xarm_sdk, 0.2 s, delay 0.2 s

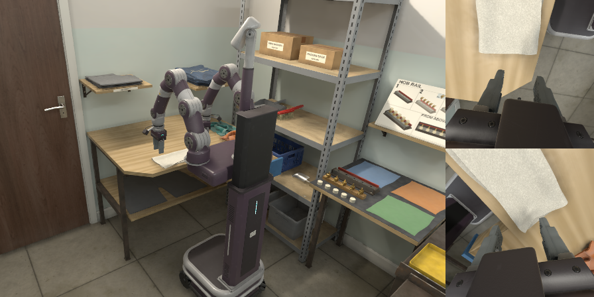R 391 -134 911, -1 -1 -100, 88 -48 0, 63. L 392 209 920, 1 0 -100, -100 6 -1, 50. Base. Camera -1065 1080 1744, 66 -62 -43, -66 -74 6
right.set_servo_cartesian([390.7, -133.8, 910.7, -179.9, 0.4, 61.6])
right.set_gripper_position(569)
left.set_servo_cartesian([391.8, 209.3, 920.2, -179.7, 0.2, -93.4])
left.set_gripper_position(456)
base.move(0.0, 0.0, 0.0)

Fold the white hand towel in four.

right.set_servo_cartesian([401.7, -82.5, 905.5, -180.2, 0.2, 45.5])
right.set_gripper_position(596)
left.set_servo_cartesian([391.8, 209.6, 920.1, -179.7, 0.2, -93.4])
